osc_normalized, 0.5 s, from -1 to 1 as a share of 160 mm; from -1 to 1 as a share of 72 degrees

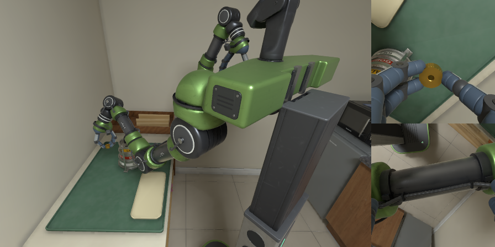R 276 -197 1513, 0 0 -100, 100 0 0, 126, tips 0 -75 146, 12 74 147, -12 74 147. L 663 314 1118, 0 -1 -100, 10 99 -1, 17, tips 0 17 145, 12 -17 146, -12 -17 146. Base. Camera -205 534 1697, 65 -59 -48, -66 -75 3

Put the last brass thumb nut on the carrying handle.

[-0.001, 0.003, 0.001, 0.000, 0.000, 0.000, -1.00, 0.000, 0.000, 0.000, 0.000, 0.000, 0.000, 0.000, 0.000, 0.000, 0.223, -0.319, -0.081, 0.004, -0.004, 0.015, 0.96, 0.000, 0.000, 0.000, 0.000, 0.000, 0.000, 0.000, 0.000, 0.000, 0.000, 0.000, 0.000]
